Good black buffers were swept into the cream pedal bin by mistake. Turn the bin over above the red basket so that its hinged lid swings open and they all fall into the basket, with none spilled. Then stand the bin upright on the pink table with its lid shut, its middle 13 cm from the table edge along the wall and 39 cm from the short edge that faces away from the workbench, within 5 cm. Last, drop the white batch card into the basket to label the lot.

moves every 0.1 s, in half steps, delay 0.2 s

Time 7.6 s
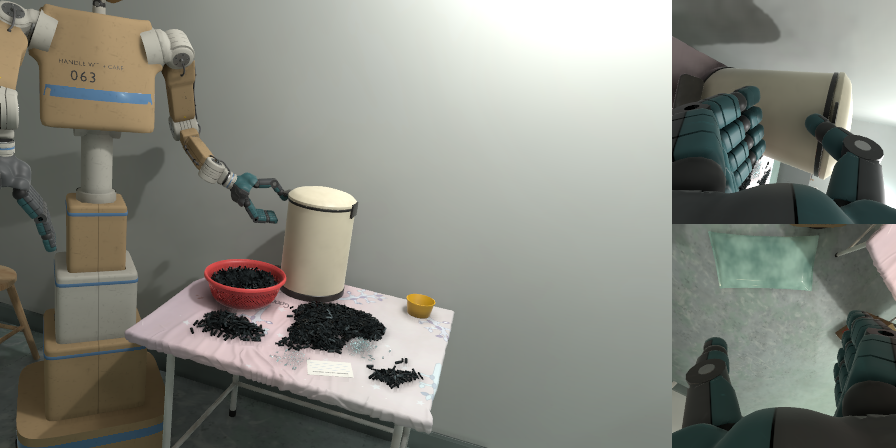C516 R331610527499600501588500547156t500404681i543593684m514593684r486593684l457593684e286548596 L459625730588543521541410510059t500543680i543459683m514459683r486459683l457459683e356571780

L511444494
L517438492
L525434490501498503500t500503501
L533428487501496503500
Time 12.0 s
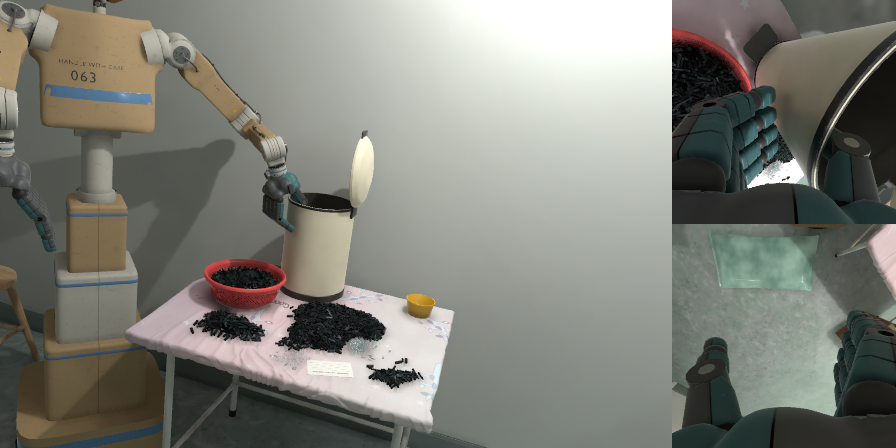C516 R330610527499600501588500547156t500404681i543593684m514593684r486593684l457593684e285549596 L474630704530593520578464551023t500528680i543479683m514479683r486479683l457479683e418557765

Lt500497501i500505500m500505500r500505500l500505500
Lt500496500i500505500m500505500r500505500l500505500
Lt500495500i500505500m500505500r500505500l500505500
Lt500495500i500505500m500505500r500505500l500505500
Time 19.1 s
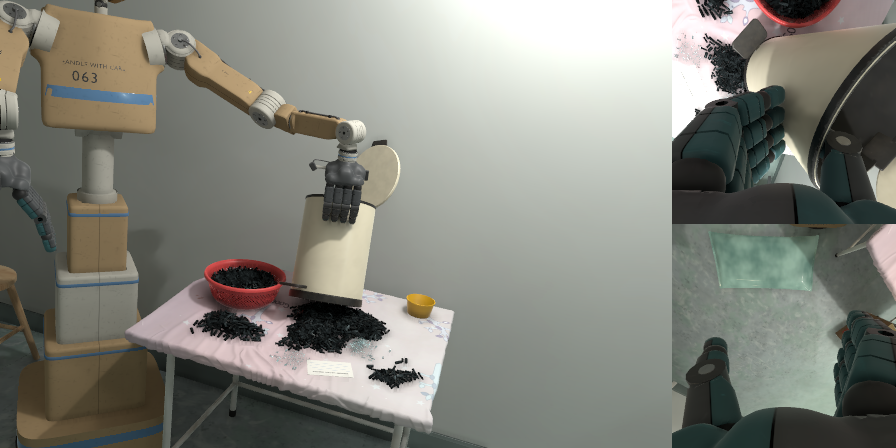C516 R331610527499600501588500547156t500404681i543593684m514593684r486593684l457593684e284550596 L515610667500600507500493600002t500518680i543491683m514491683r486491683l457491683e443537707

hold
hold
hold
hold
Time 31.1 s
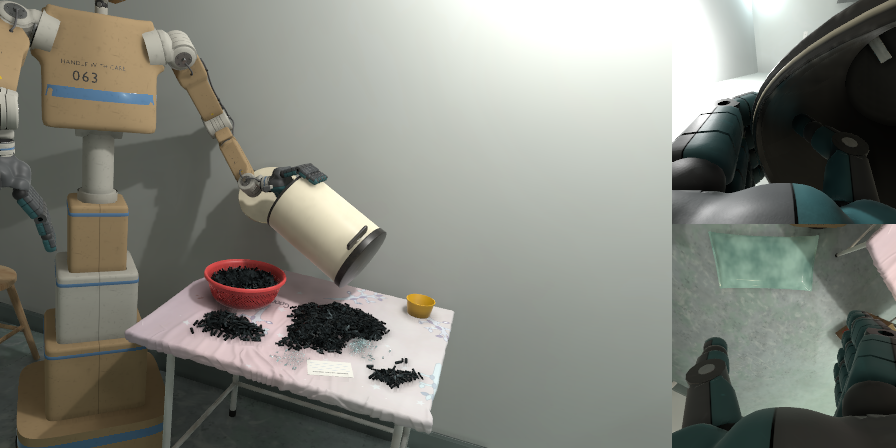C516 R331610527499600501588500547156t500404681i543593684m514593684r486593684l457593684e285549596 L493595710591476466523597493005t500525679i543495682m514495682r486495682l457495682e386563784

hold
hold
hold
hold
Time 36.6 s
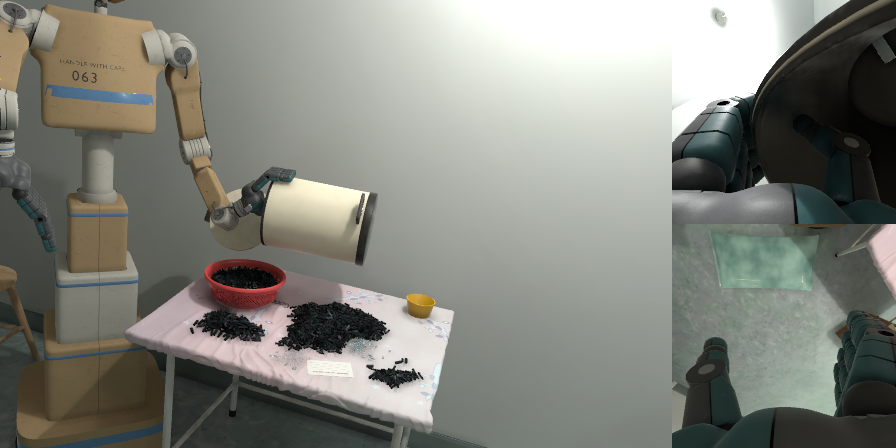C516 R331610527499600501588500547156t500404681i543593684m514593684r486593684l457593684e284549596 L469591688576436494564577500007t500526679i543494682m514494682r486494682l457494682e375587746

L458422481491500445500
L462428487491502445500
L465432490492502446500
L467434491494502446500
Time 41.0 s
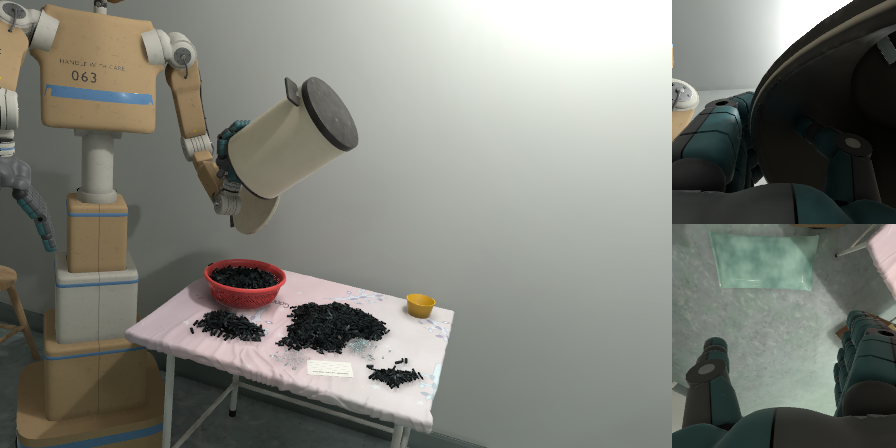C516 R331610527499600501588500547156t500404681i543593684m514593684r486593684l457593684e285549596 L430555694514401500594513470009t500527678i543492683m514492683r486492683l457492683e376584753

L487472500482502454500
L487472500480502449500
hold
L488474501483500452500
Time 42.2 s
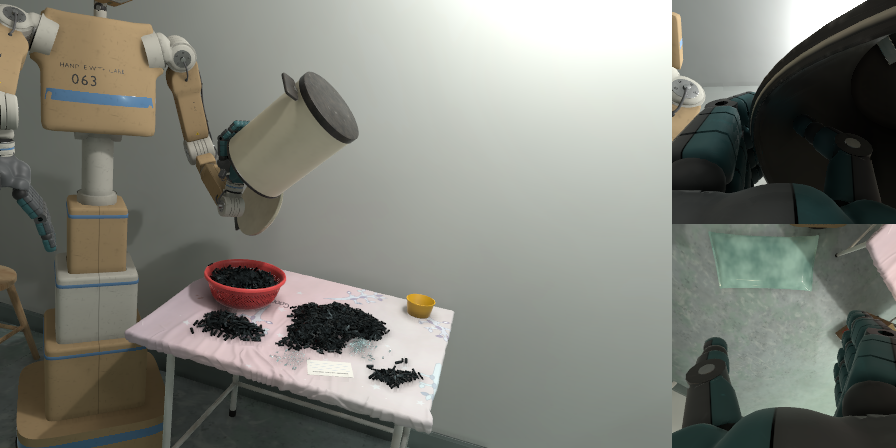C516 R331610527499600501588500547156t500404681i543593684m514593684r486593684l457593684e284551595 L430555693508400504595507470009t500527678i543491683m514491683r486491683l457491683e379587752

hold
hold
hold
hold
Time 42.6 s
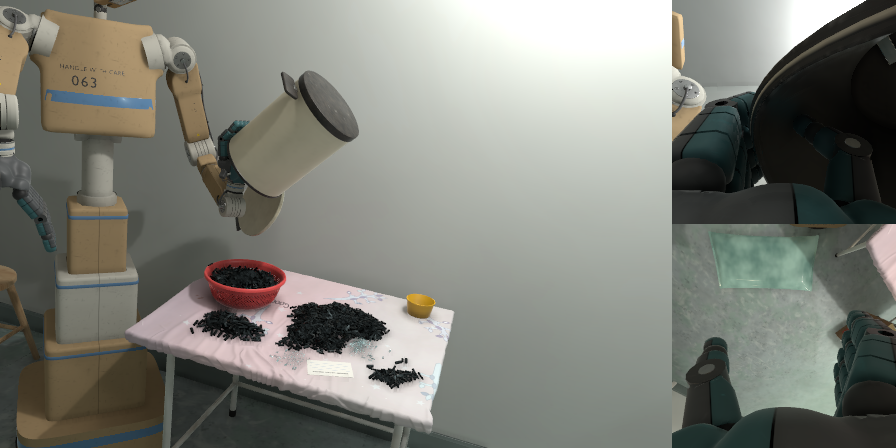C516 R331610527499600501588500547156t500404681i543593684m514593684r486593684l457593684e284552595 L430555693507400504595505470009t500527678i543491683m514491683r486491683l457491683e380588752

hold
L488474501485500457500
hold
hold
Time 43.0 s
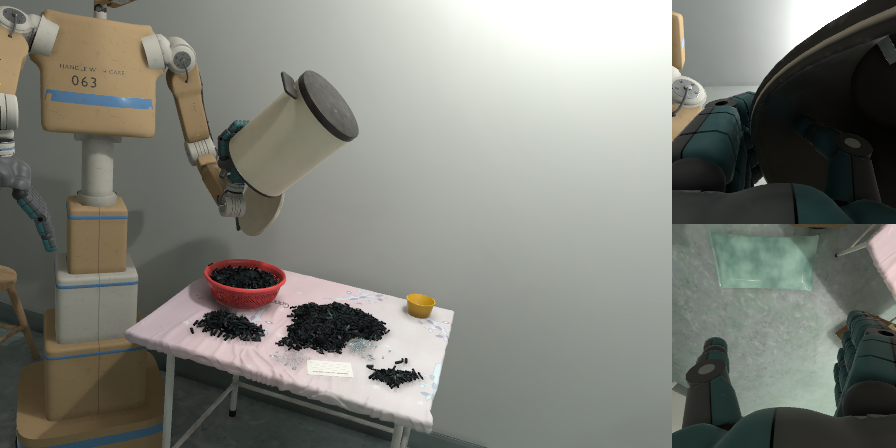C516 R331610527499600501588500547156t500404681i543593684m514593684r486593684l457593684e284552595 L430555693507400504595505470009t500527678i543491683m514491683r486491683l457491683e380587752

hold
hold
hold
hold
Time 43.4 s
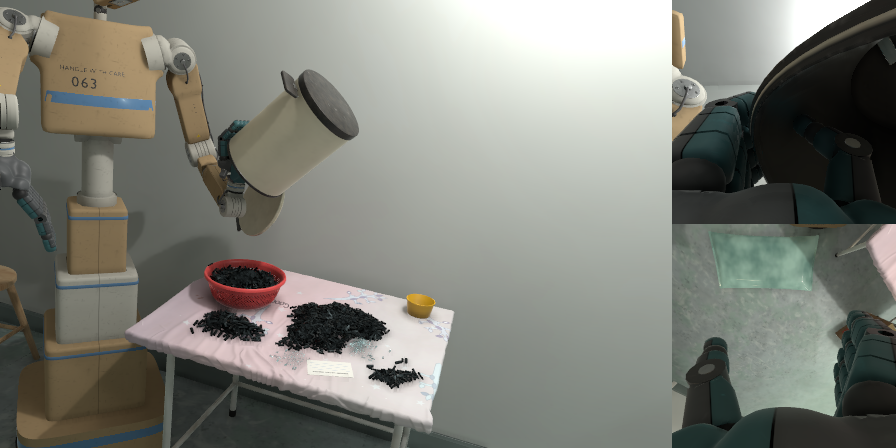C516 R331610527499600501588500547156t500404681i543593684m514593684r486593684l457593684e284553595 L430555693506400505595504470009t500527678i543491683m514491683r486491683l457491683e380588752

hold
hold
hold
hold
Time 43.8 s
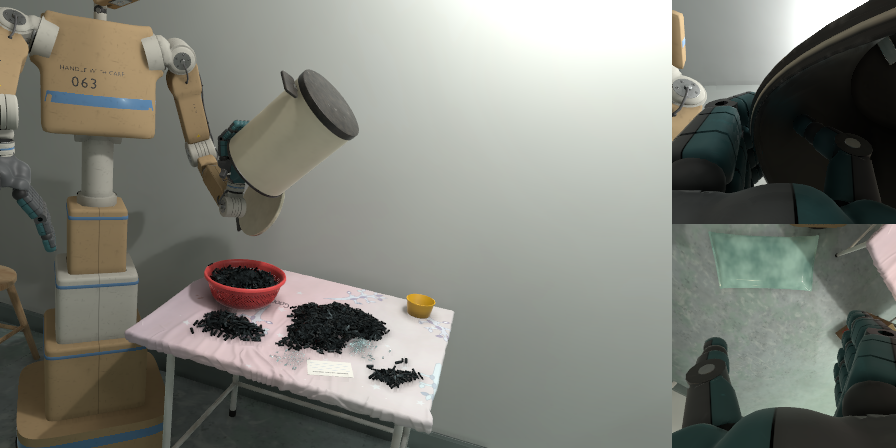C516 R331610527499600501588500547156t500404681i543593684m514593684r486593684l457593684e284553595 L430555693506400505595504470009t500527678i543491683m514491683r486491683l457491683e380588752

hold
hold
hold
hold
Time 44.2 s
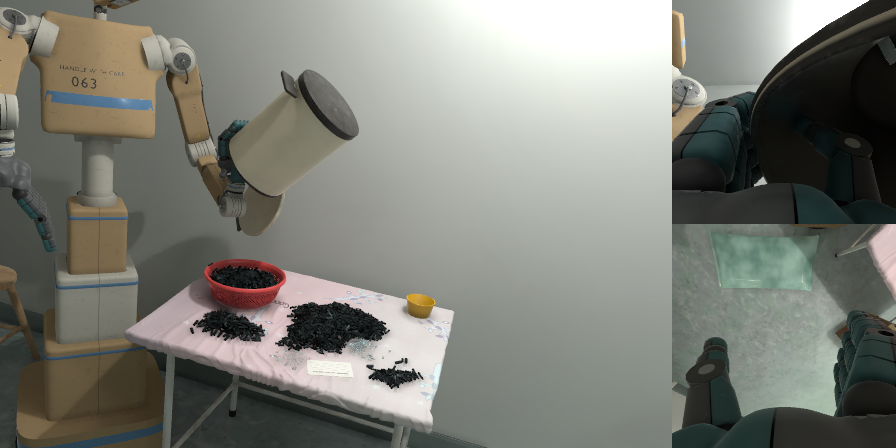C516 R331610527499600501588500547156t500404681i543593684m514593684r486593684l457593684e284553595 L430555693506400505595504470009t500527678i543491683m514491683r486491683l457491683e380588752

hold
hold
hold
hold
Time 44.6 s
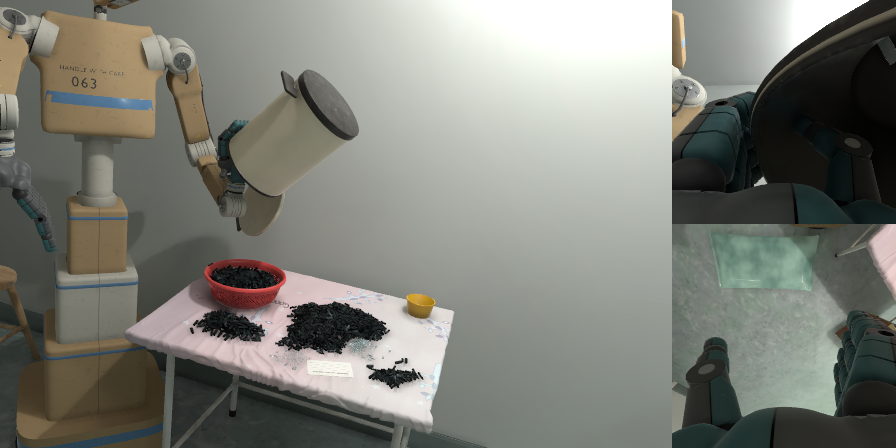C516 R331610527499600501588500547156t500404681i543593684m514593684r486593684l457593684e284553595 L430555693506400505595504470009t500527678i543491683m514491683r486491683l457491683e380588752

hold
hold
hold
hold
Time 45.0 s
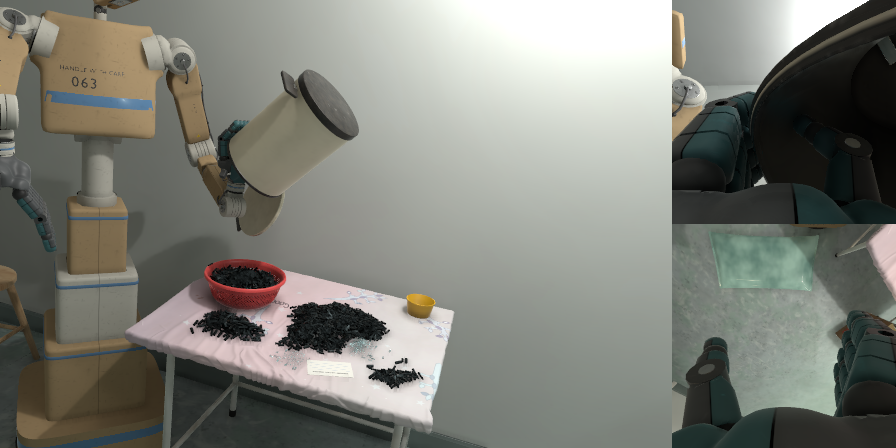C516 R331610527499600501588500547156t500404681i543593684m514593684r486593684l457593684e284553595 L430555693506400505595504470009t500527678i543491683m514491683r486491683l457491683e380588752

hold
hold
hold
hold
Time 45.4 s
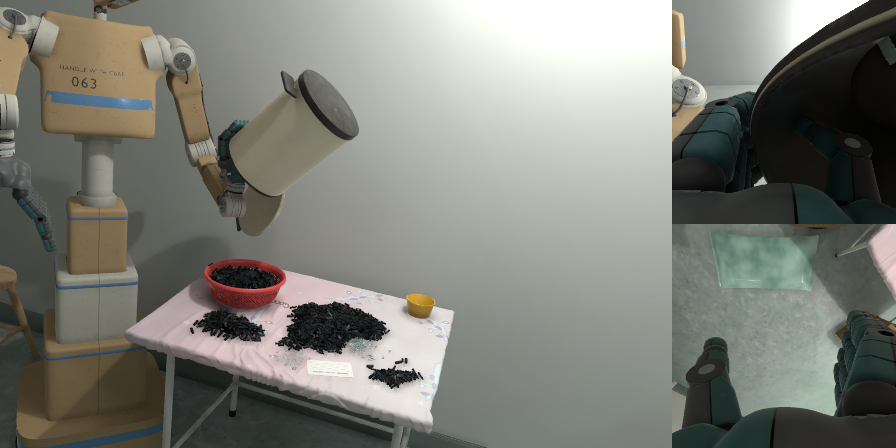C516 R331610527499600501588500547156t500404681i543593684m514593684r486593684l457593684e284553595 L430555693506400505595504470009t500527678i543491683m514491683r486491683l457491683e380588752

hold
hold
hold
hold
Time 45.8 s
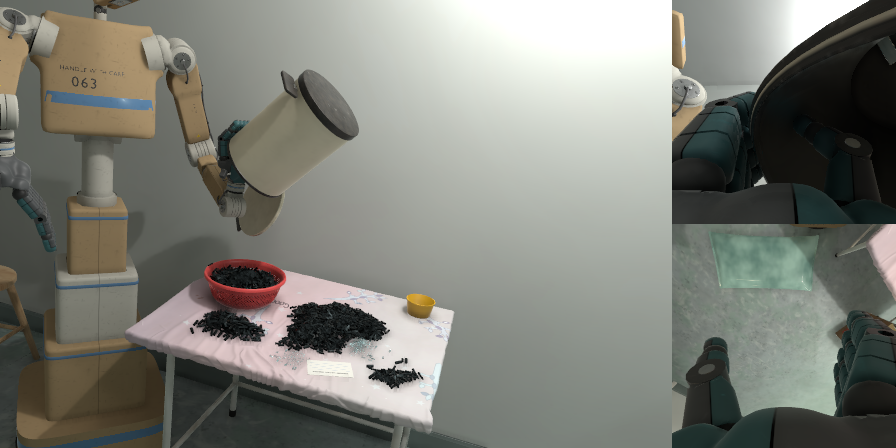C516 R331610527499600501588500547156t500404681i543593684m514593684r486593684l457593684e284553595 L430555693506400505595504470009t500527678i543491683m514491683r486491683l457491683e380588752

hold
hold
L490480498487498461500
L498502481491490467500
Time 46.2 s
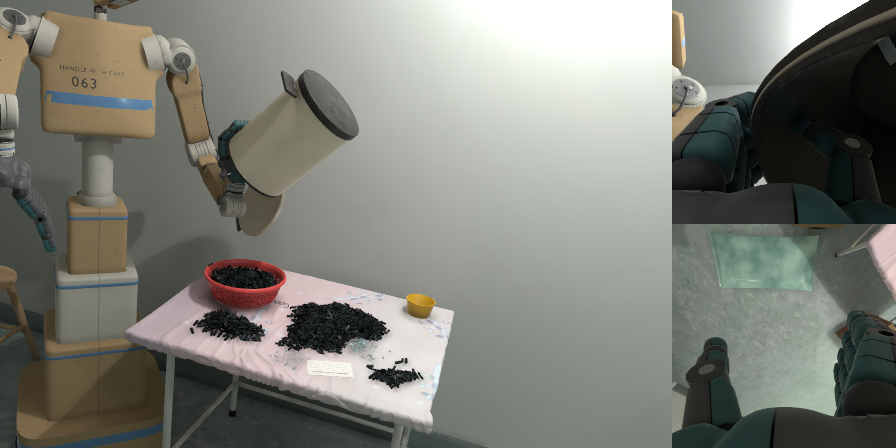C516 R331610527499600501588500547156t500404681i543593684m514593684r486593684l457593684e284553595 L430555693506400505595504470009t500527678i543491683m514491683r486491683l457491683e380588752

L508526464496478476500
L520536457499474484500
L529534461499476488500
L538524471497480492500
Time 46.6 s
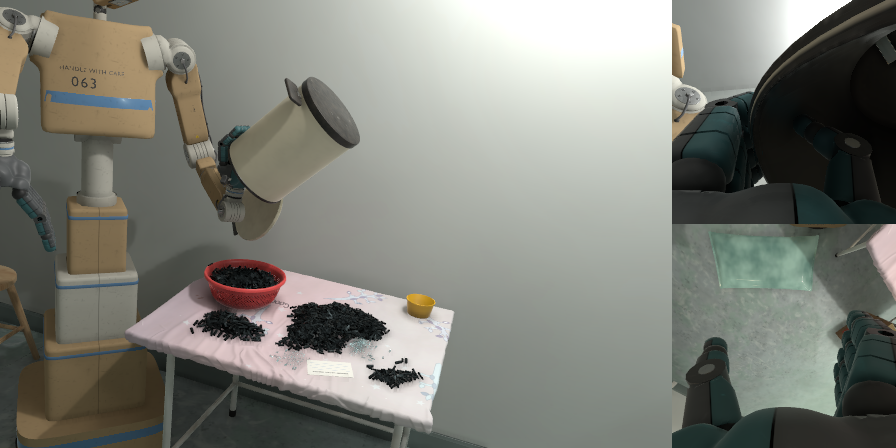C516 R330610527499600501588500547156t500404681i543593684m514593684r486593684l457593684e284553595 L431559691508400504597507475009t500526678i543492683m514492683r486491683l457492683e380590747

L548514483495484491500
L557506491495490491500
L563502497495494491500
L568502501496498489500
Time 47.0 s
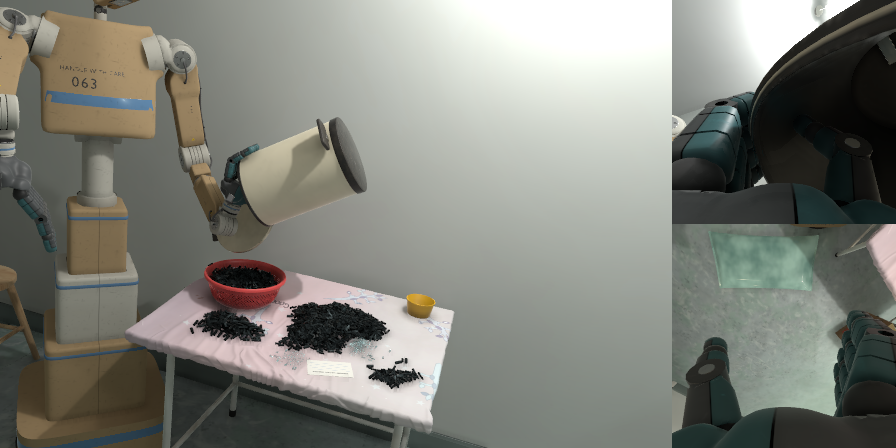C516 R331610527499600501588500547156t500404681i543593684m514593684r486593684l457593684e284553595 L443574683533406501594533494010t500527678i543491683m514492683r486491683l457492683e378592738

L567500507493504486500
L564492514492508483500
L563482521492510483500
L561472531491512481500
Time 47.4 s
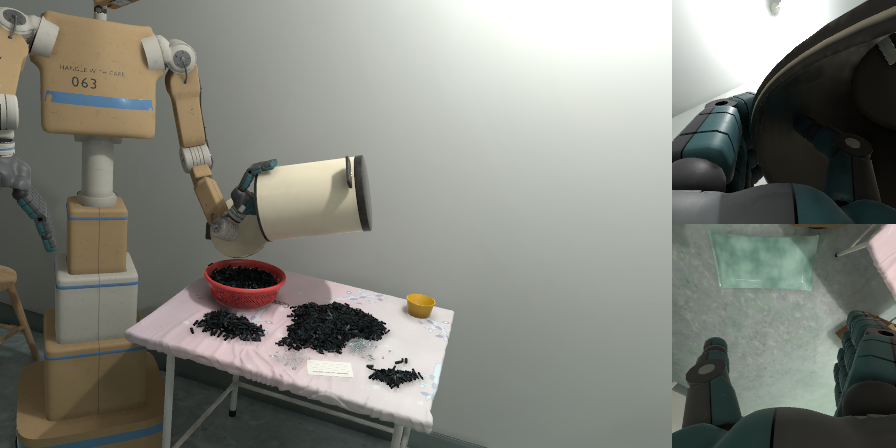C516 R331610527499600501588500547156t500404681i543593684m514593684r486593684l457593684e284553595 L457584683553415502585553499010t500527678i543492683m514492683r486491683l457492683e380592736

L561464535490514480500
L561454535489516482500
L560446532488520483500
L555438533487522485500
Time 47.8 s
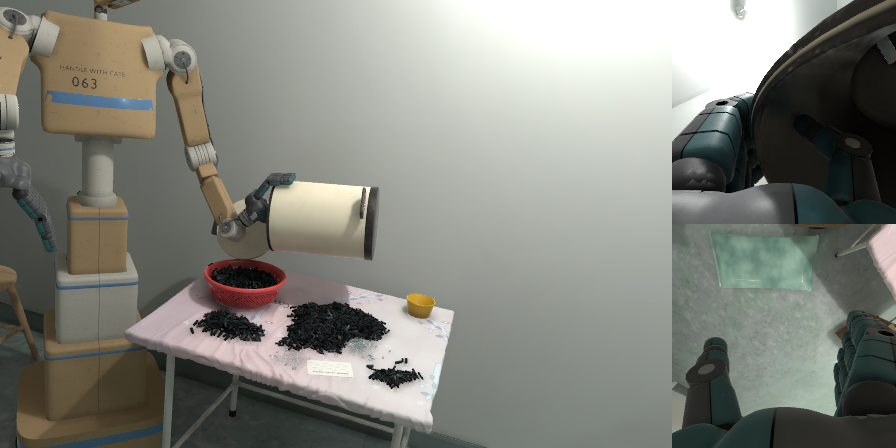C516 R331610527499600501588500547156t500404681i543593684m514593684r486593684l457593684e284553595 L473596694570428496572570498009t500527678i543492683m514492683r486492683l457492683e383590743

L553432529489524486500
L544428525491524487500
L535428521490524489500
L525432516492524489500
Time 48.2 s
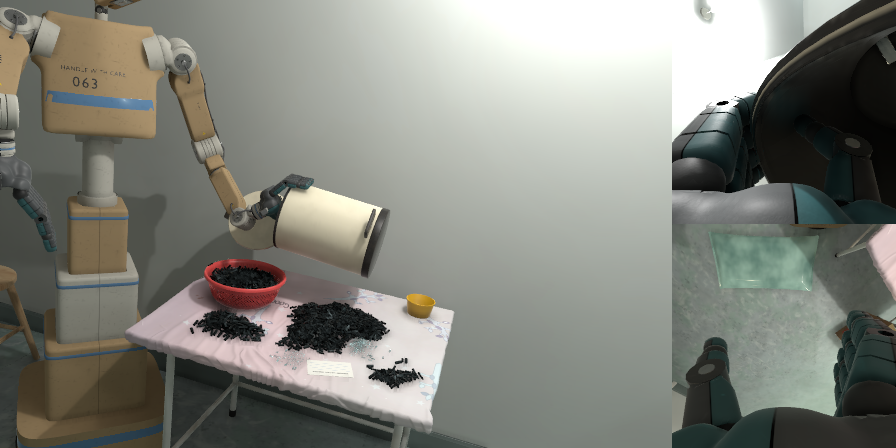C516 R331610527499600501588500547156t500404681i543593684m514593684r486593684l457593684e284553595 L487600706582444485555583493008t500528678i543493682m514493682r486493682l457493682e385584760

L518444513493522490500
L514468509497520492500
L512490508499514493500
L511494510495506487500
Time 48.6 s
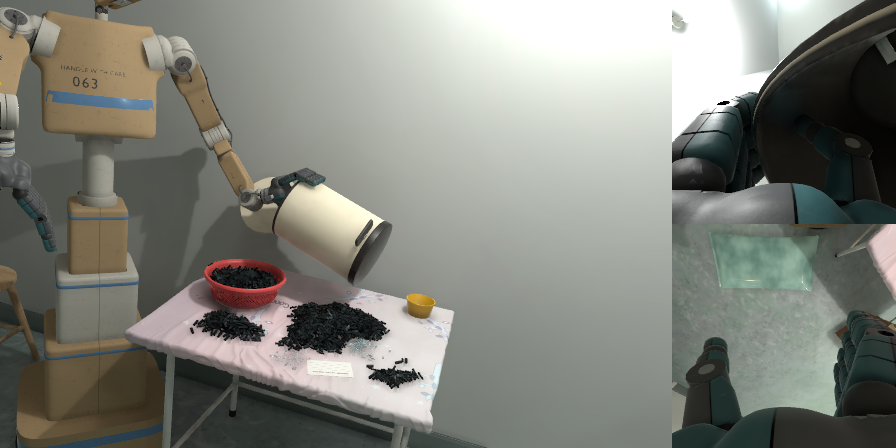C516 R331610527499600501588500547156t500404681i543593684m514593684r486593684l457593684e284553595 L493596711587461469537592488007t500528679i543495682m514495682r486494682l457495682e387573778

hold
L504474506490496475500
hold
hold
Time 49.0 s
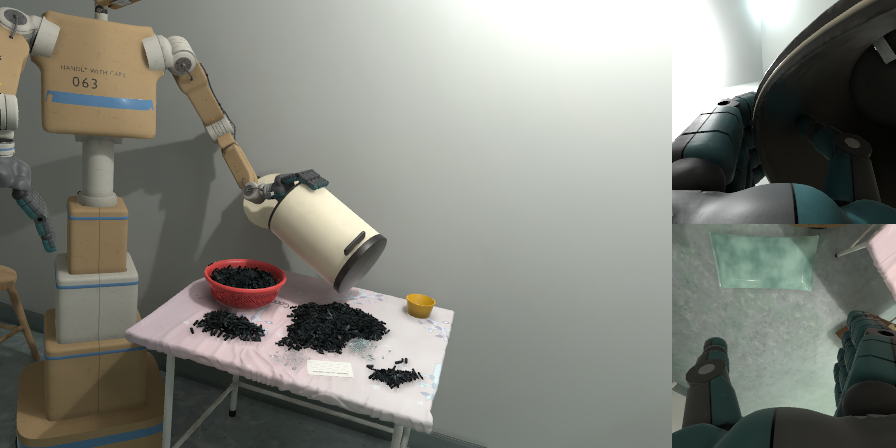C516 R331610527499600501588500547156t500404681i543593684m514593684r486593684l457593684e284552595 L495599711587471460527596490007t500528679i543495682m514495682r486495682l457495682e388568783

hold
hold
hold
hold
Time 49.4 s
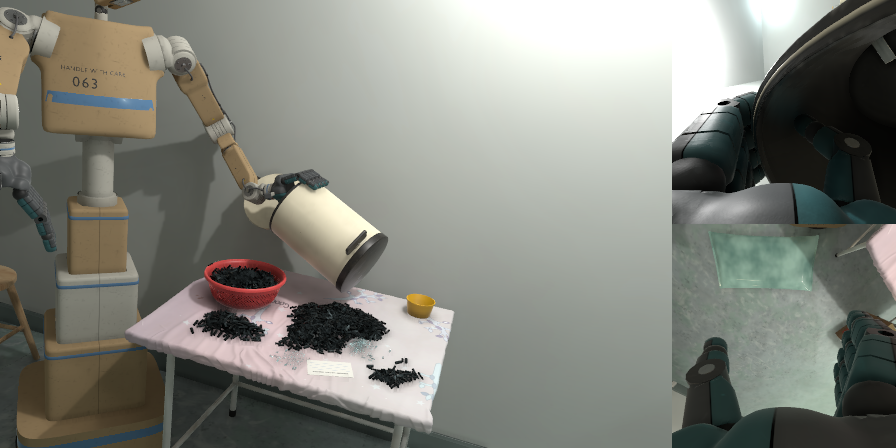C516 R331610527499600501588500547156t500404681i543593684m514593684r486593684l457593684e284553595 L495599711587471461528596490007t500528679i543495682m514495682r486495682l457495682e388568783

hold
hold
hold
hold
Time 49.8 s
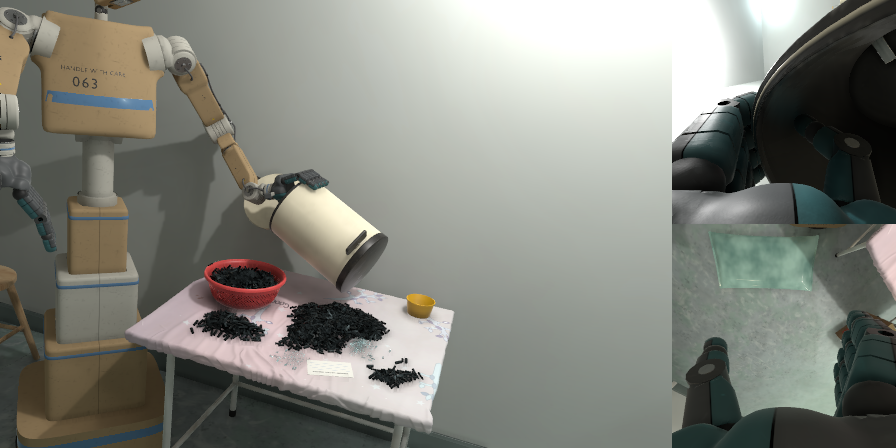C516 R331610527499600501588500547156t500404681i543593684m514593684r486593684l457593684e284553595 L495599711587471461528596490007t500528679i543495682m514495682r486495682l457495682e388568783

hold
hold
hold
hold
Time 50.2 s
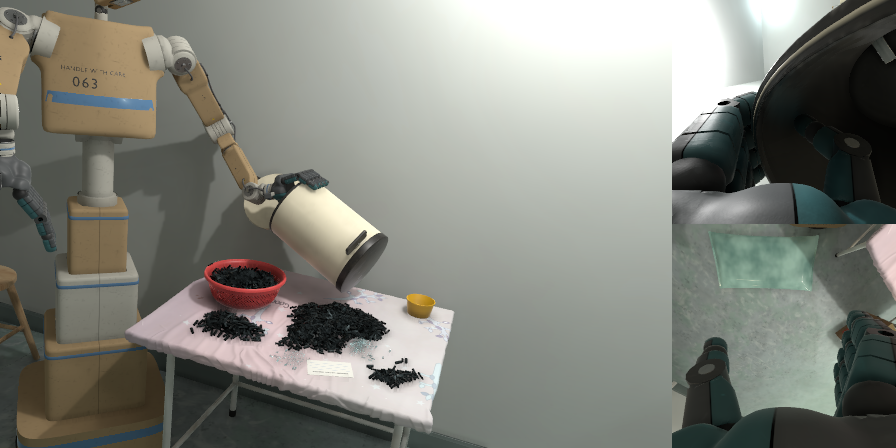C516 R331610527499600501588500547156t500404681i543593684m514593684r486593684l457593684e284553595 L495599711587471461528596490007t500528679i543495682m514495682r486495682l457495682e388568783

hold
hold
hold
hold
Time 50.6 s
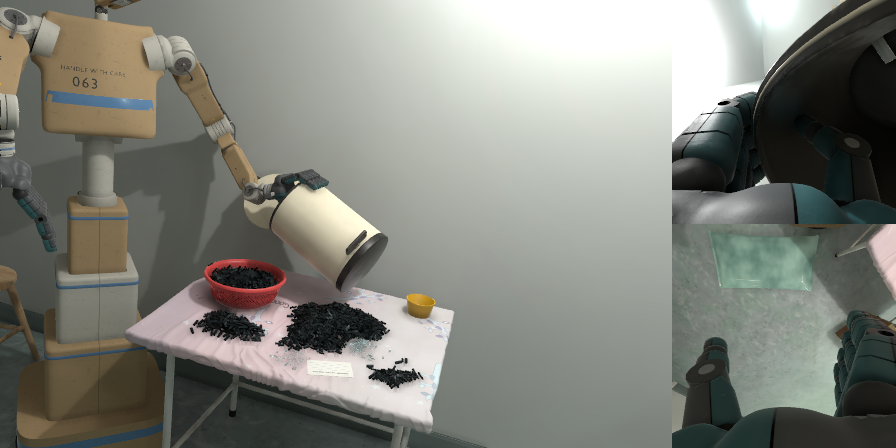C516 R331610527499600501588500547156t500404681i543593684m514593684r486593684l457593684e284553595 L495599711587471461528596490007t500528679i543495682m514495682r486495682l457495682e388568783

hold
hold
hold
hold
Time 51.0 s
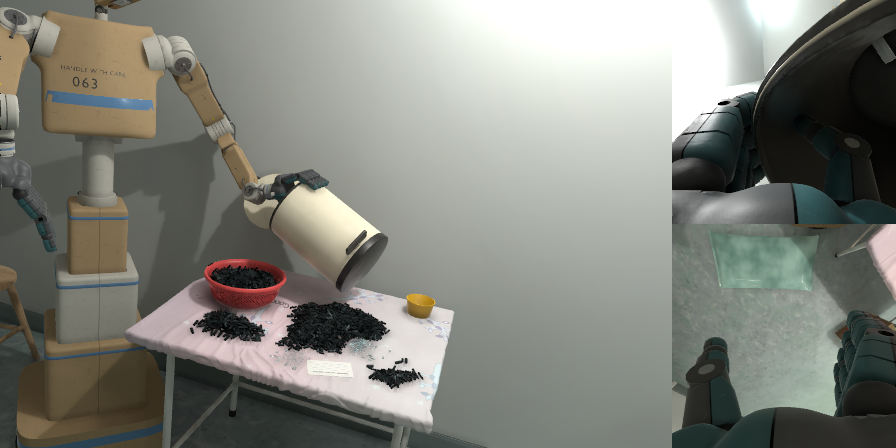C516 R331610527499600501588500547156t500404681i543593684m514593684r486593684l457593684e284553595 L495599711587471461528596490007t500528679i543495682m514495682r486495682l457495682e388568783

hold
hold
hold
hold
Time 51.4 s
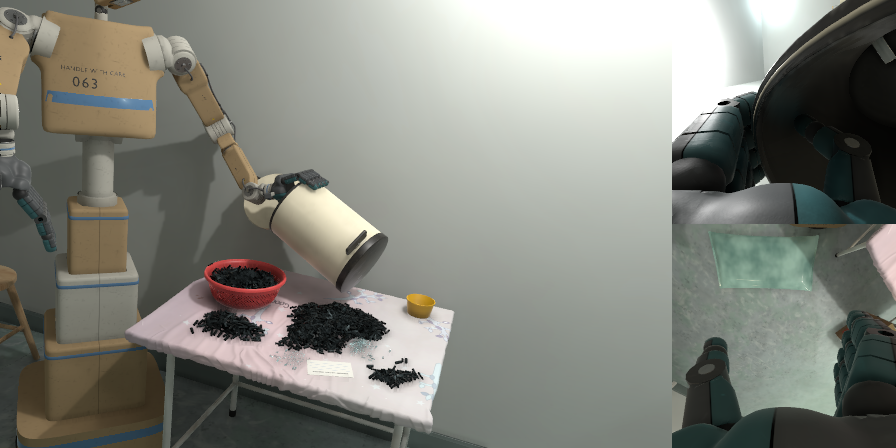C516 R331610527499600501588500547156t500404681i543593684m514593684r486593684l457593684e284553595 L495599711587471461528596490007t500528679i543495682m514495682r486495682l457495682e388568783

hold
hold
hold
hold
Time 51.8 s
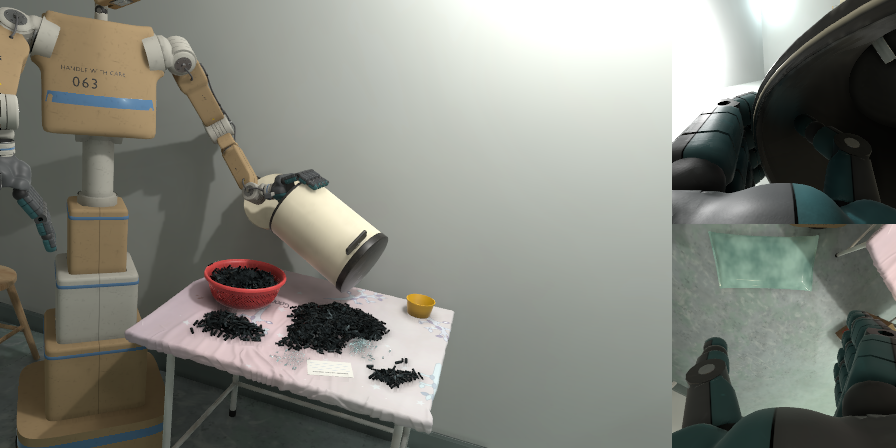C516 R331610527499600501588500547156t500404681i543593684m514593684r486593684l457593684e284553595 L495599711587471461528596490007t500528679i543495682m514495682r486495682l457495682e388568783

hold
hold
hold
hold
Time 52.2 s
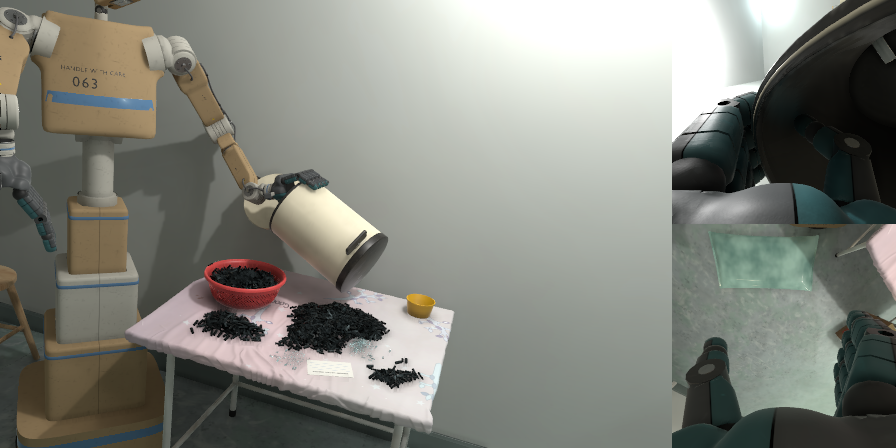C516 R331610527499600501588500547156t500404681i543593684m514593684r486593684l457593684e284553595 L495599711587471461528596490007t500528679i543495682m514495682r486495682l457495682e388568783

hold
hold
hold
hold
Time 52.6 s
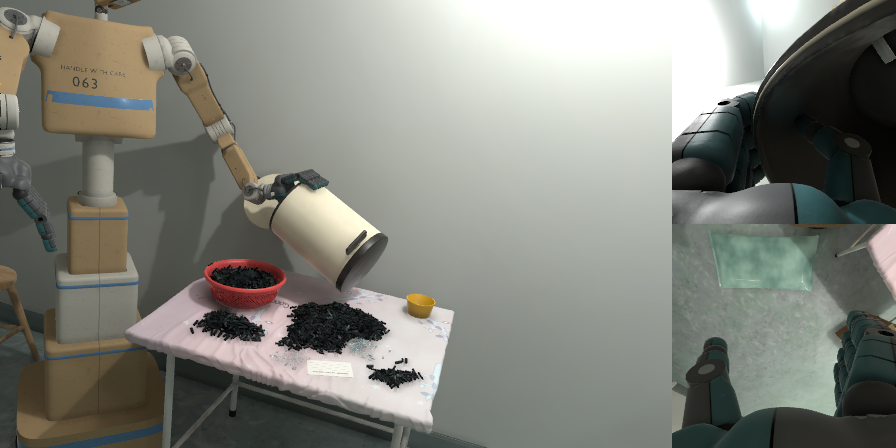C516 R331610527499600501588500547156t500404681i543593684m514593684r486593684l457593684e284553595 L495599711587471461528596490007t500528679i543495682m514495682r486495682l457495682e388568783

hold
hold
hold
hold
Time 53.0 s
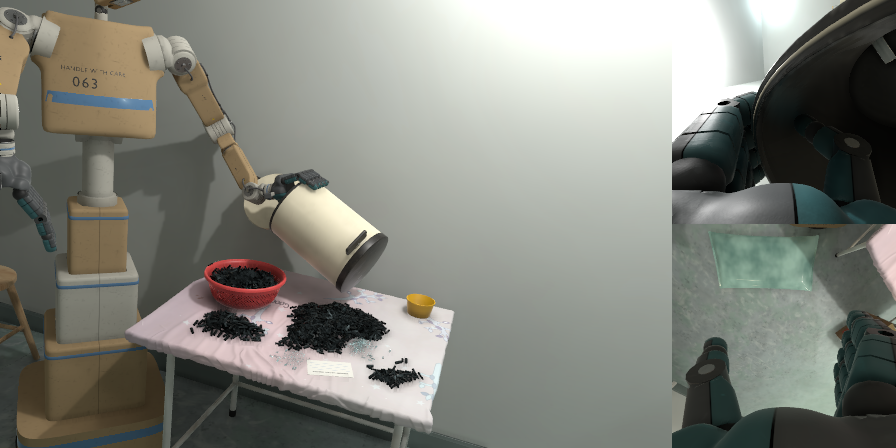C516 R331610527499600501588500547156t500404681i543593684m514593684r486593684l457593684e284553595 L495599711587471461528596490007t500528679i543495682m514495682r486495682l457495682e388568783

hold
hold
hold
hold
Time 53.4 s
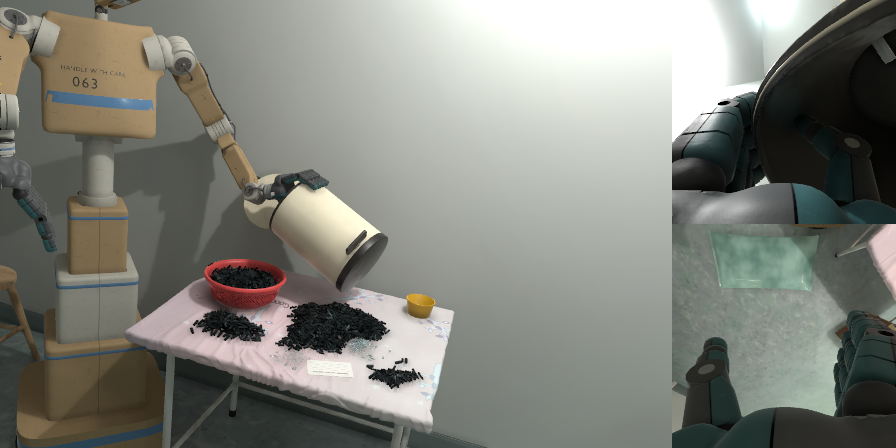C516 R331610527499600501588500547156t500404681i543593684m514593684r486593684l457593684e284553595 L495599711587471461528596490007t500528679i543495682m514495682r486495682l457495682e388568783

hold
hold
hold
L506486501490500480500
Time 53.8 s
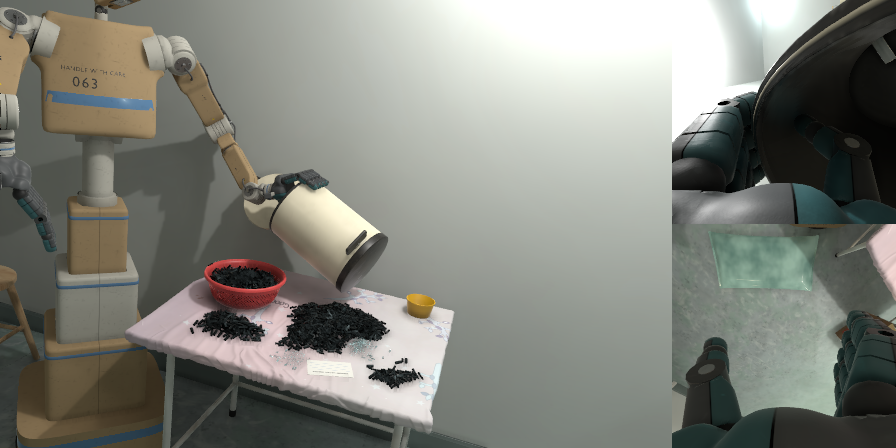C516 R331610527499600501588500547156t500404681i543593684m514593684r486593684l457593684e284553595 L495599711587471461528596490007t500528679i543495682m514495682r486495682l457495682e388568783

L512498499492500483500
L515504496493498488500
L514504498493496488500
L507502499493492490500
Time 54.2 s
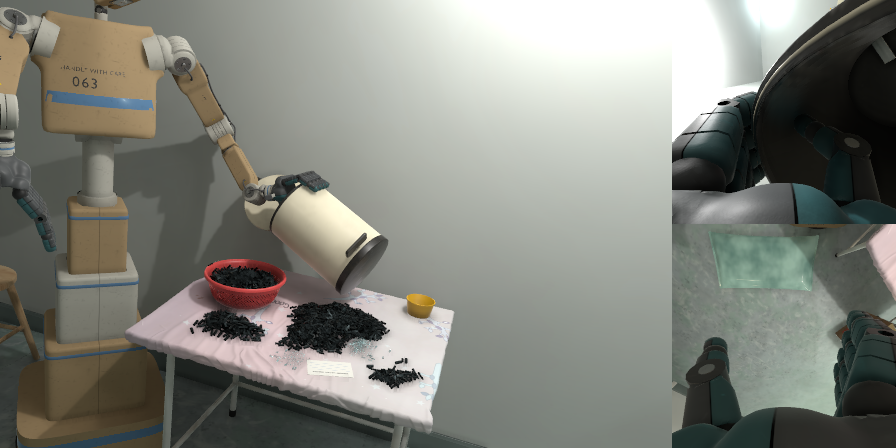C516 R331610527499600501588500547156t500404681i543593684m514593684r486593684l457593684e284553595 L496602710587472460526596491006t500528679i543495682m514495682r486495682l457495682e389569781

L501498503495490496500
L494492504496488498500
L488486503496488500500
L485478500497488501500
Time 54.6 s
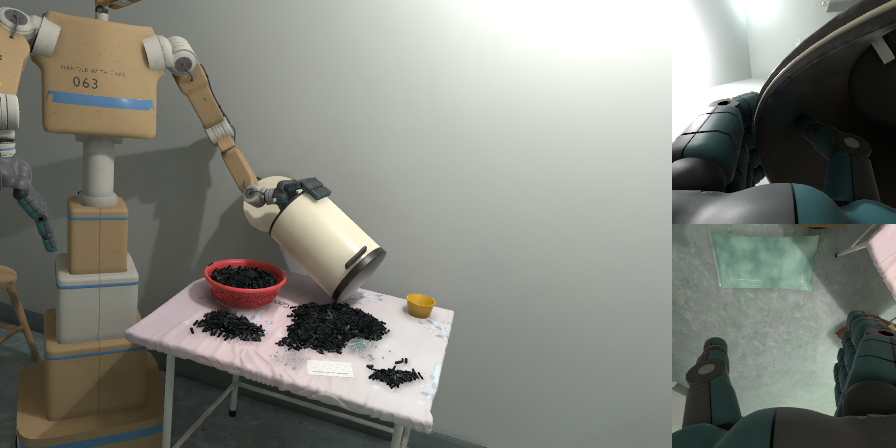C516 R331610527499600501588500547156t500404681i543593684m514593684r486593684l457593684e284553595 L498608709591481462518598495006t500527679i543496682m514496682r486496682l457496682e389570780

L486476496496488503500
L493474492496486509500
L499476488498482514500
L505478485500482518500
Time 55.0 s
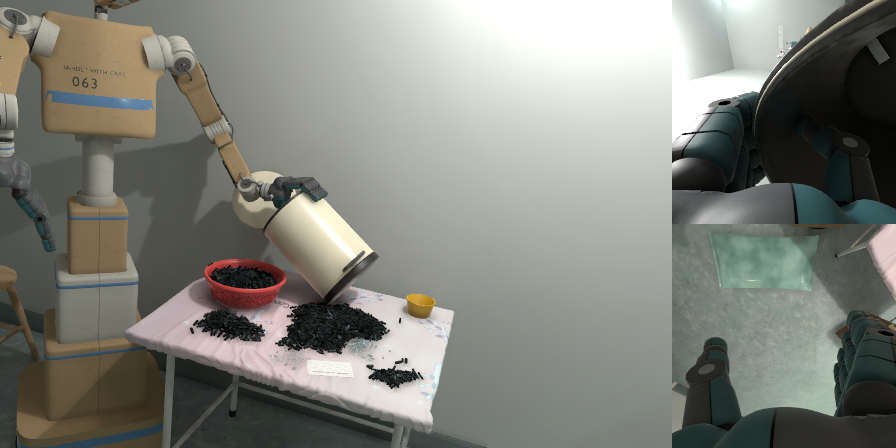C516 R330610527499600501588500547156t500404681i543593684m514593684r486593684l457593684e284553595 L495608709595493470507600498004t500526680i543496681m514496681r486496681l457496681e386569783

L508484484501484522500r500505498
L517486483500486524500
L529484485501488527500t500472489
L548480487500490529500
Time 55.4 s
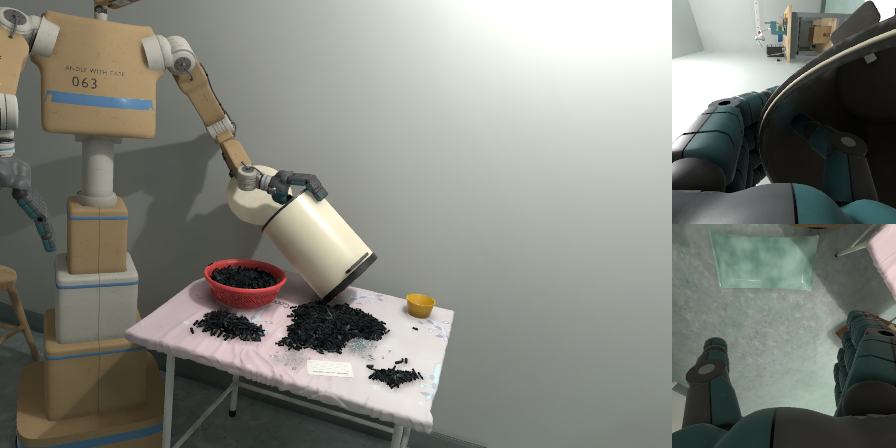C516 R330610527499600501588500547156t500404681i543593684m514593684r486593684l457593684e284552595 L497606705598511483489599499001t500524680i543497681m514497681r486497681l457497681e391567782

L564478490500492529500
L570486491502500529500m500506498
L564492495504508529500m500506497r500506497
L552496498505514527500
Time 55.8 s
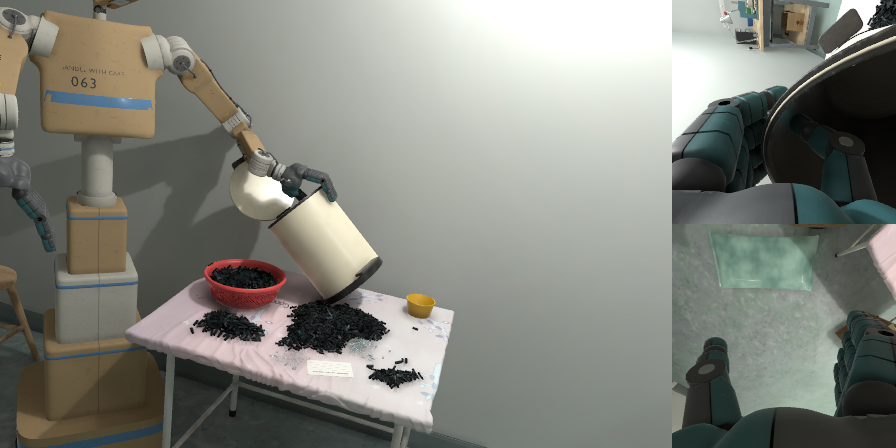C516 R330610527499600501588500547156t500404681i543593684m514593684r486593684l457593684e285552595 L508605702594533491467594499000t500521680i543496681m514496681r486496681l457496681e409558779

L543500498506520525500t500477490m500508496r500508496
L537500497506524525500
L535500496507526523500
L529500494510526520500t500479491m500510496r500510496
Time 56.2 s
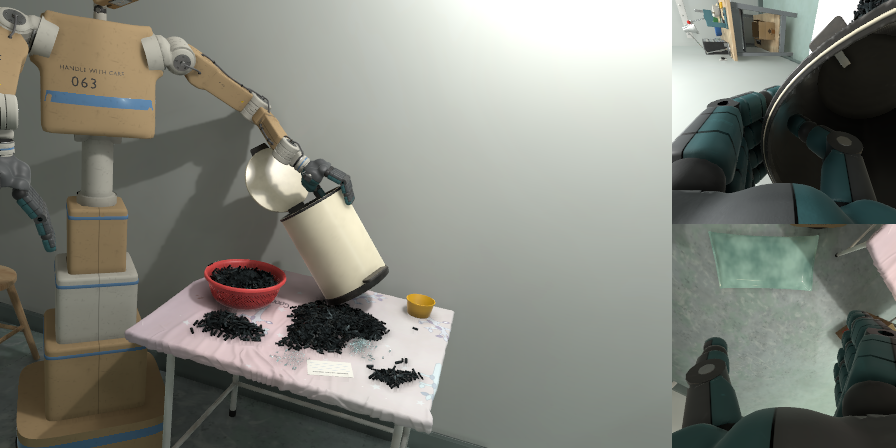C516 R330610527499600501588500547156t500404681i543593684m514593684r486593684l457593684e285553595 L520605700586549486451587506000t500518679i543495682m514495682r486495682l457495682e424542777

L524500491511526518500
L519500487512528517500
L514502484514528513500
L509502480515528511500
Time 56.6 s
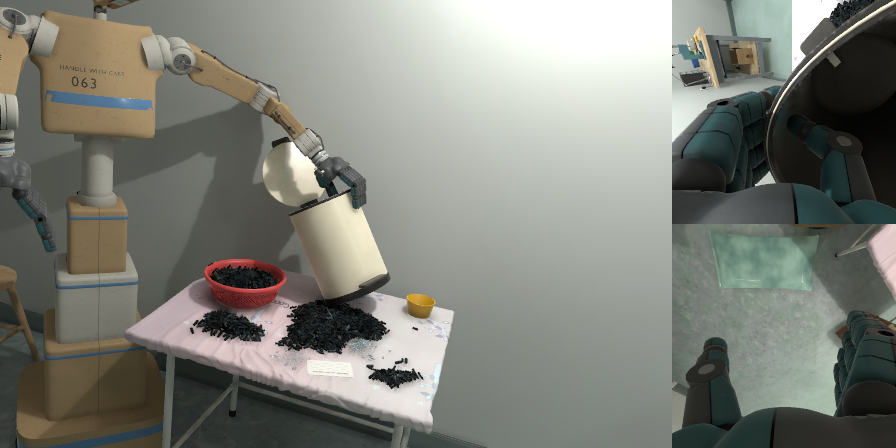C516 R331610527499600501588500547156t500404681i543593684m514593684r486593684l457593684e285552595 L530605696571565473439576523000t500518679i543494682m514494682r486494682l457494682e431533773

L506502478515530511500
L502502477515530511500
L498502477515530509500
L493502477517528510500
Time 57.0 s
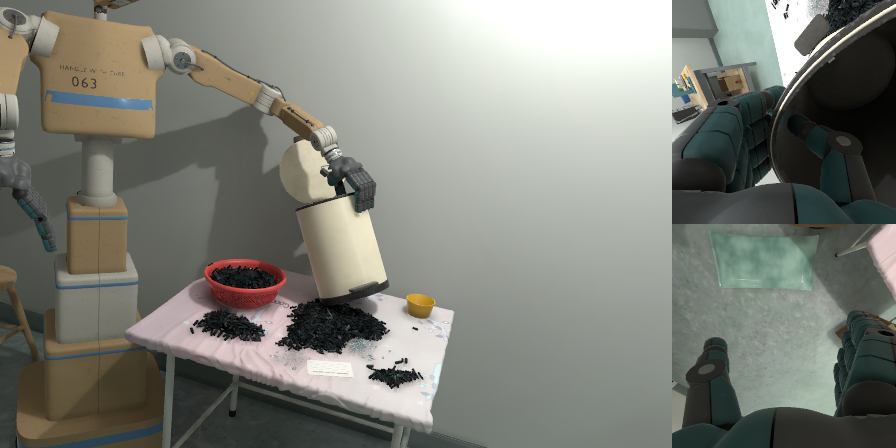C516 R331610527499600501588500547156t500404681i543593684m514593684r486593684l457593684e284553595 L534606690557575466439566544000t500518680i543494682m514494682r486494682l457494682e435534766

L488502479520528509500
L482504478520528509500
L479504479518526508500
L476506480518526508500
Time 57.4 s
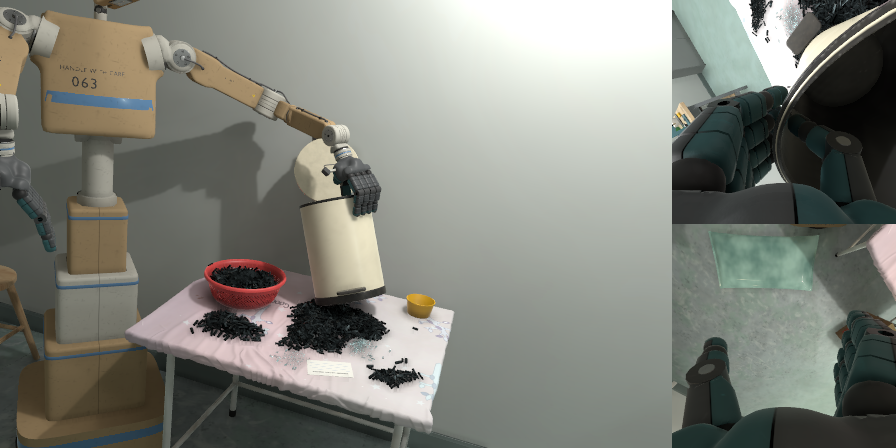C516 R331610527499600501588500547156t500404681i543593684m514593684r486593684l457593684e284553595 L534607683543583464446555563000t500518680i543494682m514494682r486495682l457495682e439537756

L475506482519526507500t500480491m500510495r500510495
L475506484519526507500
L473506483522524506500
L471506486522524504500
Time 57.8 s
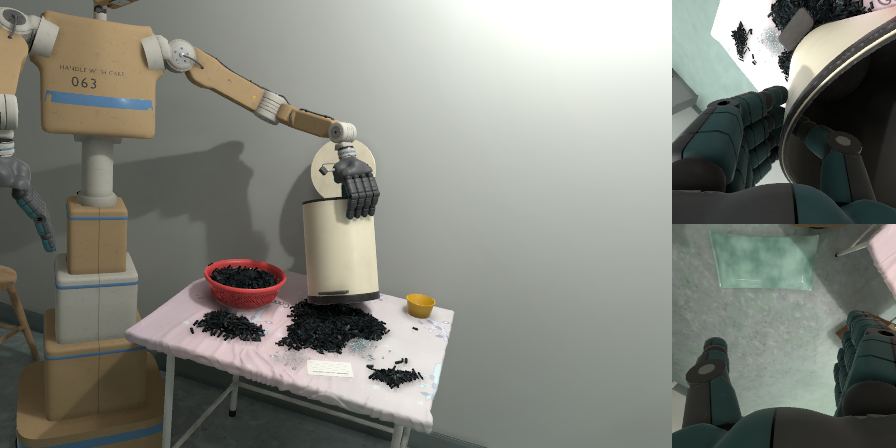C516 R330610527499600501588500547156t500404681i543593684m514593684r486593684l457593684e284553595 L530608677531590468457543579000t500518680i543494682m514494682r486495682l457495682e442540746

L465508490522524504500
L464506496524524505500
L463508498526526506500
L462510500529524505500
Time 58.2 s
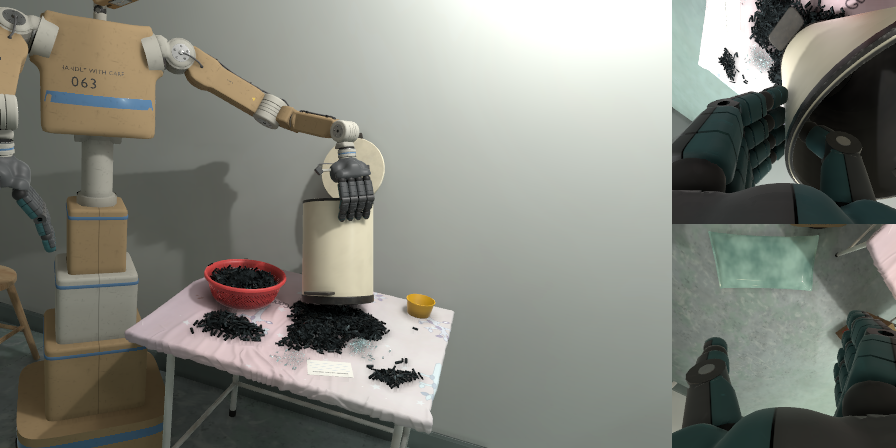C516 R330610527499600501588500547156t500404681i543593684m514593684r486593684l457593684e284553595 L525609672521595476470530591000t500518680i543495682m514495682r486495682l457495682e443542737

L463510503530522503500
L464512505532520502500
L465514508532516502500
L475512510522510499500t500479490m500508496
